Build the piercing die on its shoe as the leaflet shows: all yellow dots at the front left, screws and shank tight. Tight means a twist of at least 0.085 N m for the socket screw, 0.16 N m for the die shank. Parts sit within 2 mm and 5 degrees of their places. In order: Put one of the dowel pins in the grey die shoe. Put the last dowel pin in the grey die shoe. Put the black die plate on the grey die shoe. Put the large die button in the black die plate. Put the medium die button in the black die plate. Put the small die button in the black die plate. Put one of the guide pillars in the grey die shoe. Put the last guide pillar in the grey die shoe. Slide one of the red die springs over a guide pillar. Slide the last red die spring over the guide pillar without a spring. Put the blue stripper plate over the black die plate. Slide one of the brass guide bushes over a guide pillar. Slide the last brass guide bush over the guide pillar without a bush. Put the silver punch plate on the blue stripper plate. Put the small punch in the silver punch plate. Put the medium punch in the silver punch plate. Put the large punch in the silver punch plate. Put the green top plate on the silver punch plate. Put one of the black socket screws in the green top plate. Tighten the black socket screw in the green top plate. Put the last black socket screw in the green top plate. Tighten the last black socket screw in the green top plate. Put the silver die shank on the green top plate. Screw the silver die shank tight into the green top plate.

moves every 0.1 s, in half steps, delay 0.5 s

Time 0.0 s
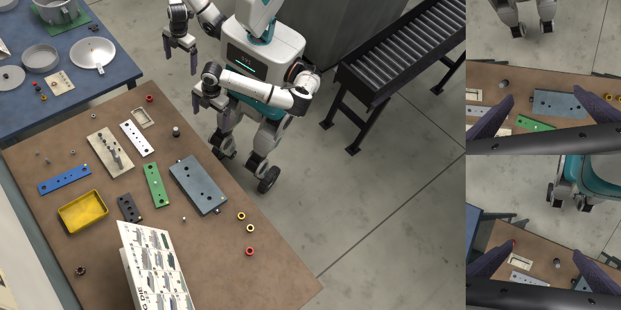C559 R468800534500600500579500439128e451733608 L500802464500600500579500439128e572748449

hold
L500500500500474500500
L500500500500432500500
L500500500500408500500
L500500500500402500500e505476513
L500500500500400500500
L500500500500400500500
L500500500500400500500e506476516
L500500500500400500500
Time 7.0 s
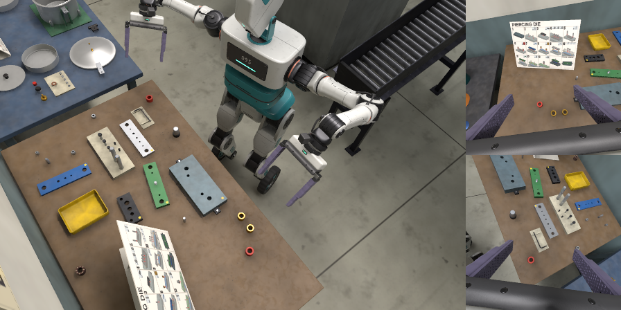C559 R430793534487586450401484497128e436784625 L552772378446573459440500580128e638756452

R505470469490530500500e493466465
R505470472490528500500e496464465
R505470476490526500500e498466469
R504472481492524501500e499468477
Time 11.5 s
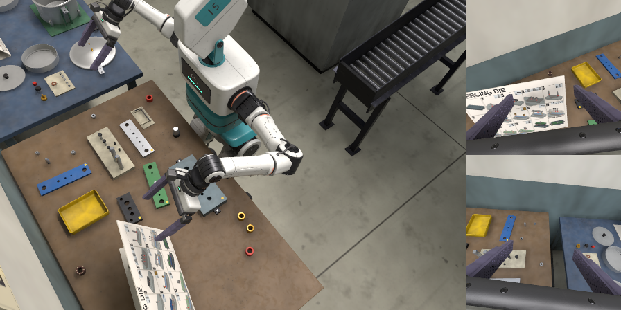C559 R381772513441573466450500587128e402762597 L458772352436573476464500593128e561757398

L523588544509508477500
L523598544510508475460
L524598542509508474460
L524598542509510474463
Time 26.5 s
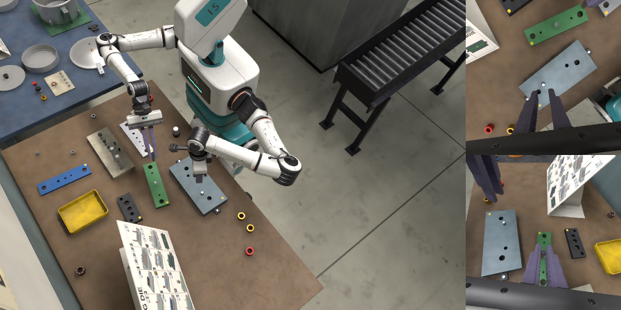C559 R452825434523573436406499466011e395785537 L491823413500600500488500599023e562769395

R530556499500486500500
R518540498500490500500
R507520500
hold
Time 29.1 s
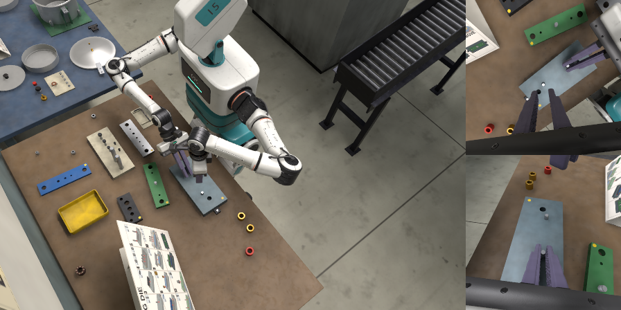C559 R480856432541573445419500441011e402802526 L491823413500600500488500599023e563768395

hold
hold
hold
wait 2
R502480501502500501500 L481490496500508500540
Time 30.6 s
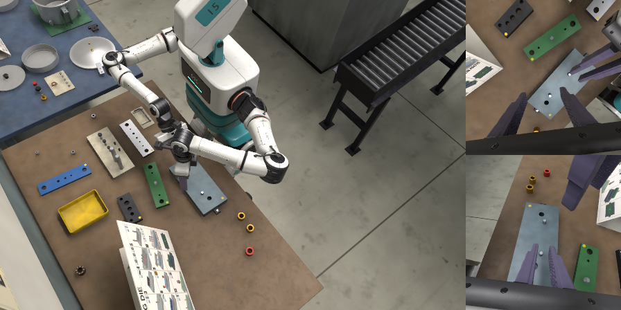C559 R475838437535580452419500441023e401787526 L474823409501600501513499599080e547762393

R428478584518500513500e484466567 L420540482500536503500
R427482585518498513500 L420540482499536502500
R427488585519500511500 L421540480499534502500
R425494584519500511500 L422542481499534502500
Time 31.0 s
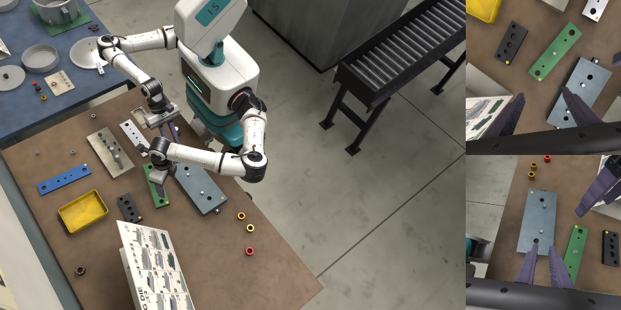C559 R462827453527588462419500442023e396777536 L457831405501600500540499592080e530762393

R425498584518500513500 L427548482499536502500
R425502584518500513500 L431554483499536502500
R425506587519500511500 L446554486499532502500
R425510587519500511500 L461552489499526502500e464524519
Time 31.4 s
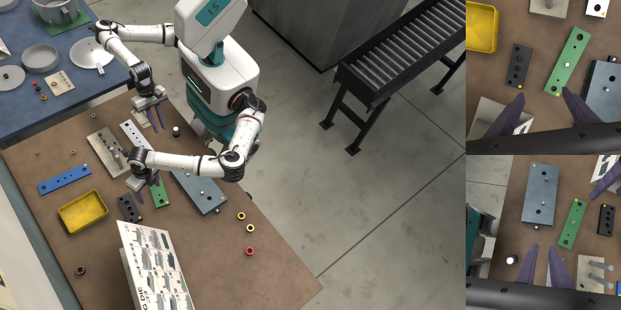C559 R446822471519594473419500441023e393772551 L440839401501600501562499578080e514767396

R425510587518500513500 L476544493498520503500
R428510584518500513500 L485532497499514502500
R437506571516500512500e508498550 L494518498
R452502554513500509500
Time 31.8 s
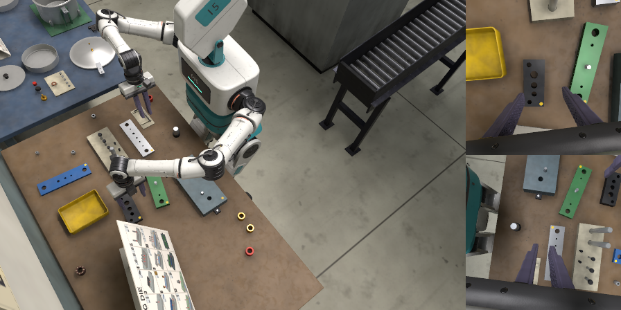C559 R430822489511598485419500441023e392771566 L425850398501600501580499560080e499774401

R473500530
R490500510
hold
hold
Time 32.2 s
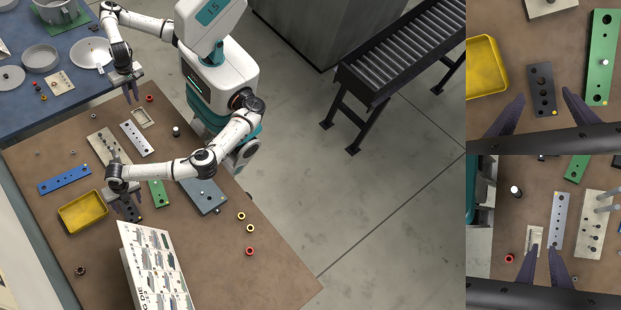C559 R415824506502600496419500441023e393772579 L421857397501600500586499550080e495778403

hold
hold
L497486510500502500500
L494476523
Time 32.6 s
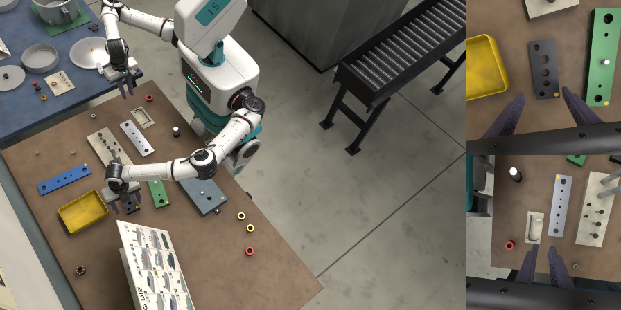C559 R411823510500600499419500441023e394772582 L422857397500600500586500551080e495778403

L486478544500504500500
L482490559500506500500
L484502560
L487510550500504500500
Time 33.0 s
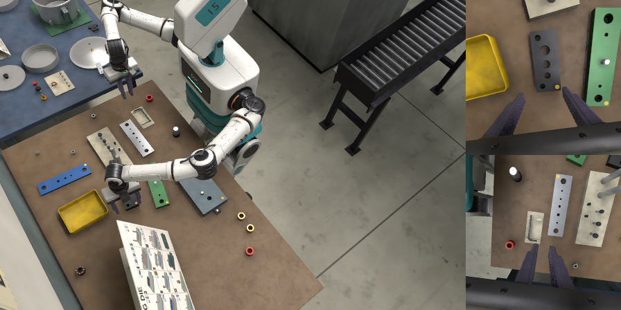C559 R411823510500600499419500441023e394772582 L422857397500600500586500551080e495778403

L492518531
L496520517
L497514505
hold
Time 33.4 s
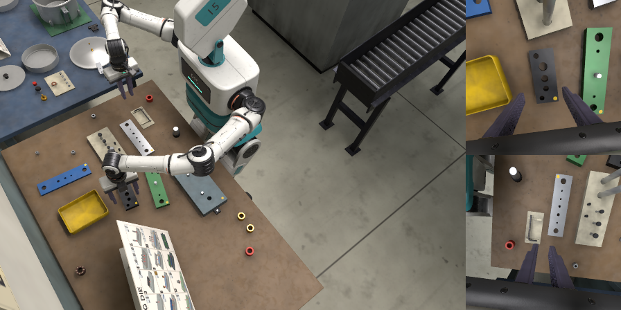C559 R411824510500600499419500441023e394772582 L418854409500600500588500548080e492775405

hold
hold
L503518500
L501534498
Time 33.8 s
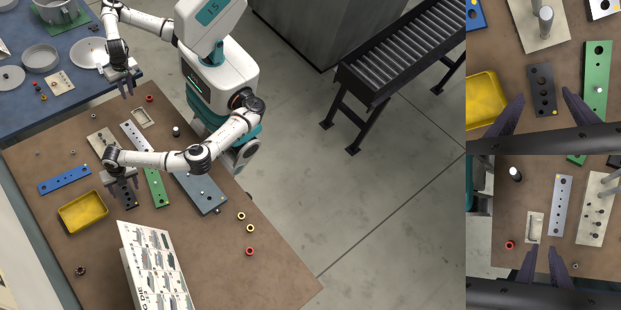C559 R411823510500600499419500441023e394772582 L417857413500600500589500547080e490777407

L501538498
L500528500
L499516502
L499506502
L500500500
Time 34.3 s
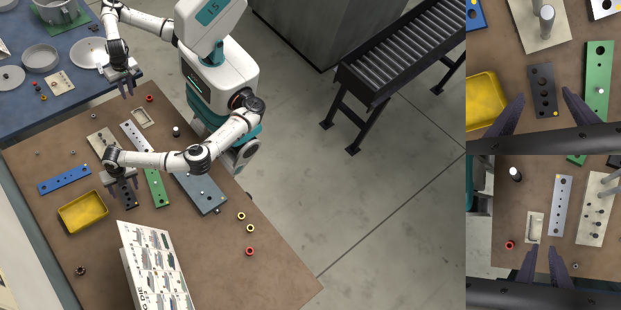C559 R411823510500600499419500441023e394772582 L417860413500600500589500546080e490779406

L500500500500500500464
hold
L500500500
hold
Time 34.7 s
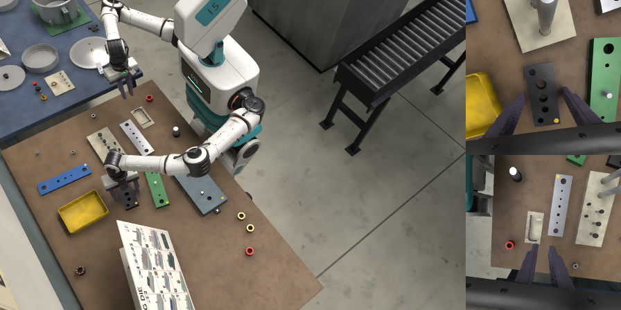C559 R411823510500600499419500441023e394772582 L417865413500600500589500547080e490781407

hold
hold
L500496500
L500486500
L500474500
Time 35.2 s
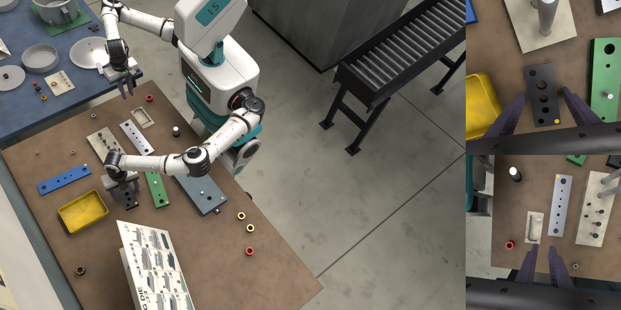C559 R411823510500600499419500441023e394772582 L417865413500600500589500546077e490781407

L497460500
L499456502
R502500501 L500464500
hold
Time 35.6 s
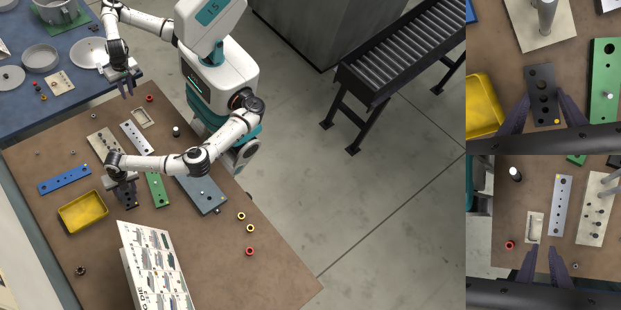C559 R411824510500600499419500441023e394772582 L417865413501600500589499546056e490781406

hold
hold
L513478502
L530458507500498500500
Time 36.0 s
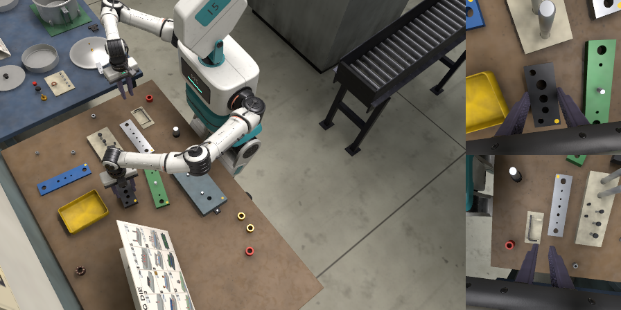C559 R411823510500600499419500441023e394772582 L417858413500600500589500546056e490778406

L553442508500496503500
L572442512502494501500
L586454515501494498500e573464466
L593468515501494498500e575470470
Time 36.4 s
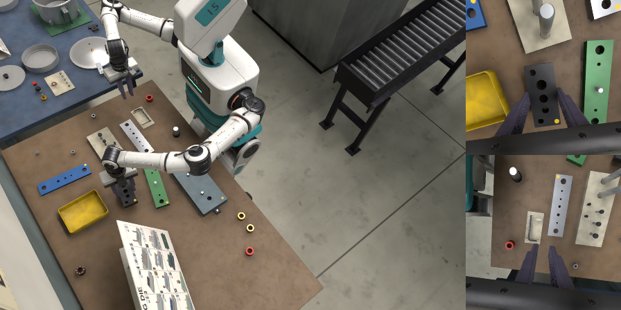C559 R411824510500600499419500441023e394772582 L418856413501600500589500546056e491776406

L597482515501494498500e580482471
L599488517501494498500e579490475
L599492517501494498500e581496479
L599492517501494498500e583500483
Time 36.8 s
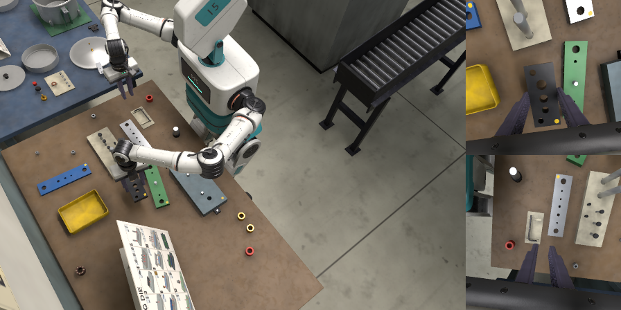C559 R411824510500600499419500441023e394772582 L430847415499600500587501549056e501771400

L599492517500494497500e584502486
L599492517500496497500e583506491
L597496515501496498500e587512496
L596504514501494498500e586520500
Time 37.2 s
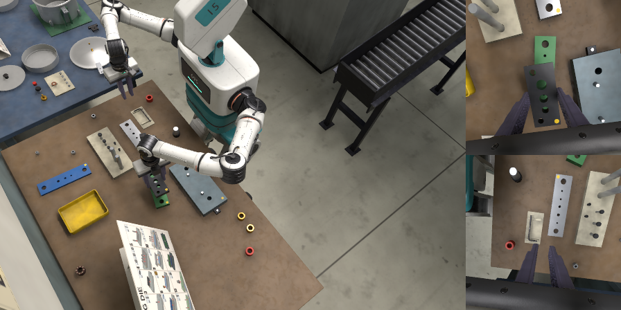C559 R411824510500600499419500441023e394772582 L453844419499600500584501554056e524766393

L581518514501494498500e572524502
L563528511501496498500
L540530506
L522526504500498497500
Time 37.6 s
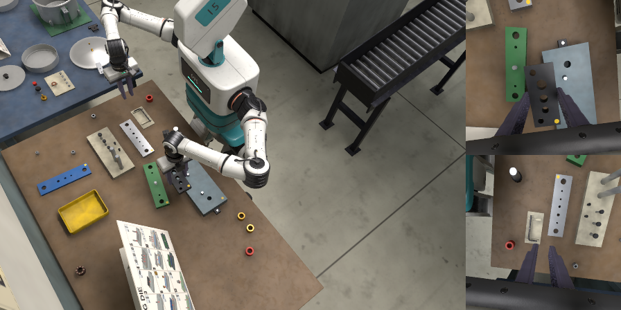C559 R411824510500600499419500441023e394772582 L474843423499600500582501557056e543768391

L508514503
hold
hold
hold
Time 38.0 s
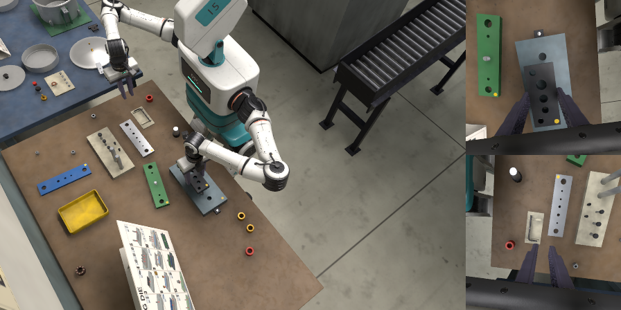C559 R411823510500600499419500441023e394772582 L488849425499600501581500559056e556774392

L500502500
L502510501
L502512501
L500510500
L500508500
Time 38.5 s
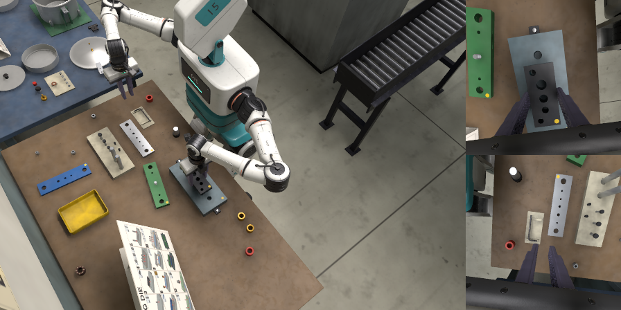C559 R411824510500600499419500441023e394772582 L489851425500600500580500560056e555774391

L500508500
L500508500
L500508500
hold
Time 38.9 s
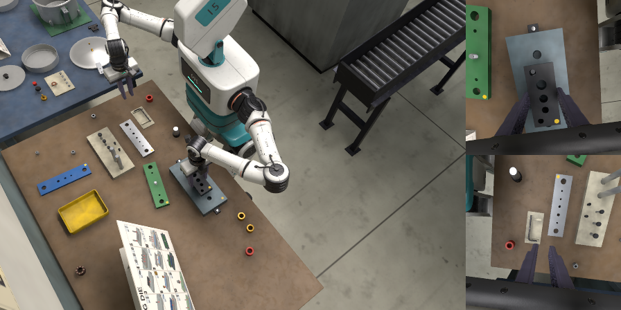C559 R411824510500600499419500441023e394772582 L489854425500600500580500560056e555776391

hold
hold
L499500502500500500514
L499500502500500500511
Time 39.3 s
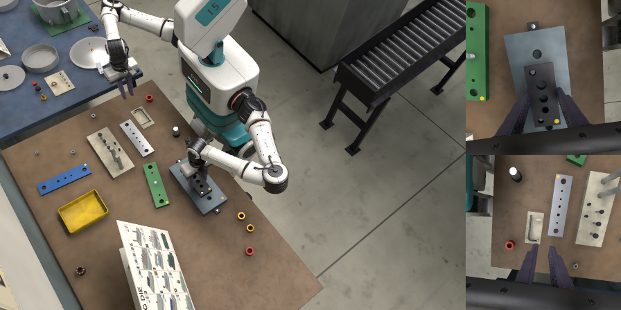C559 R411824510500600499419500441023e394772582 L489857425500600500580500560056e555777391

hold
hold
hold
hold
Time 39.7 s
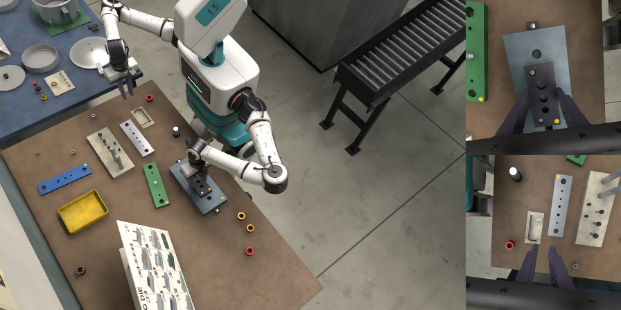C559 R411823510500600499419500441023e394772582 L489858425500600500580500560056e554777391

hold
hold
R479494502497504498521 L502480501
R454492502492506494500 L501454498
